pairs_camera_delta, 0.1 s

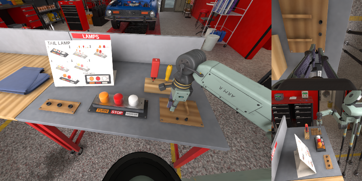R 181 81 512, 1 71 70, -14 70 -70, 8. Base. Head 8 45. Camera 509, 0 -71 -71

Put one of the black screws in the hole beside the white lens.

position x=-46 y=-22 z=+6 rotation rx=+0.1 ry=-0.2 rz=+0.2 grip=-8 | base forward=+0 left=+0 turn_left=+0.0 | head pan=+0.1 tilt=+0.0
